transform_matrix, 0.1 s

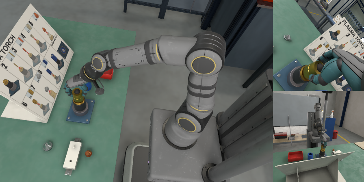R 489 -70 140, -1 -2 -100, 99 10 -1, 32, tips 13 17 104, 18 63 105, 3 62 105. Base. Camera 304 345 815, -5 -57 -82, -99 -9 12
matrix: -0.101 0.995 -0.009 0.489 0.995 0.101 -0.021 -0.070 -0.020 -0.011 -1.000 0.140; gripper: 0.032; thumb: 0.013 0.017 0.104; index: 0.018 0.063 0.105; middle: 0.003 0.062 0.105
base: 0.000 0.000 0.000

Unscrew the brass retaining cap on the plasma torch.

matrix: -0.550 0.835 -0.005 0.490 0.835 0.550 -0.004 -0.070 -0.001 -0.006 -1.000 0.140; gripper: 0.018; thumb: 0.013 0.033 0.100; index: 0.017 0.050 0.103; middle: 0.004 0.056 0.103
